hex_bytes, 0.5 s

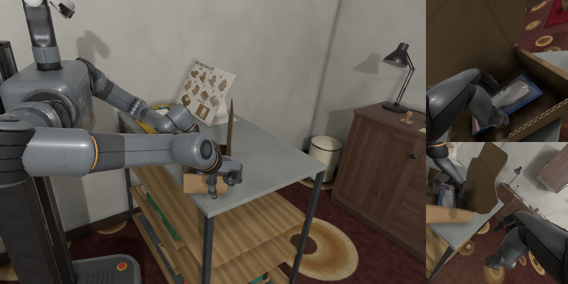R 54 481 653, 10 99 10, 71 -15 69, 39, tips 17 8 124, 27 84 125, 6 44 75, -13 40 67. L 0 581 925, 0 100 0, -100 0 4, 57, tips 16 -8 123, 27 -81 125, 6 -82 124, -14 -43 57. Base. Camera 1447, 2 46 89, 100 -5 0

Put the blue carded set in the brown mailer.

80080080080080080096F8008008008008008008008008008008008007FC7FC94A8008008006827EE8847FC8007C08018007B4800800800800800800800
